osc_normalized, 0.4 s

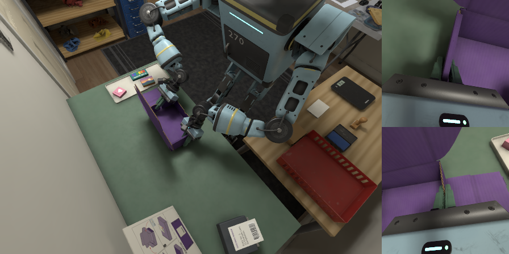R 528 -150 48, 77 -7 -63, -9 -100 0, 3. L 543 95 23, 51 2 -86, -11 -99 -9, 16. Base. Camera 789 378 857, -34 -34 -87, -75 66 4

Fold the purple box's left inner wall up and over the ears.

[-0.169, -0.026, 0.320, 0.014, 0.044, -0.002, 0.54, -0.002, -0.005, 0.080, -0.199, 0.023, -0.071, 0.91, 0.000, 0.000, 0.000]
